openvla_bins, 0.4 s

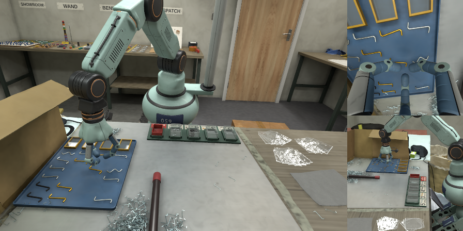R -238 142 672, -3 89 46, 76 32 -57, 18, tips 0 -17 132, 15 8 132, -15 9 133. Base. Camera 488, 4 -89 -45

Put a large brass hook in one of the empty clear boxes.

121 133 124 128 132 130 32 128 128 128 128 128 128 128 128 128 128 128 128
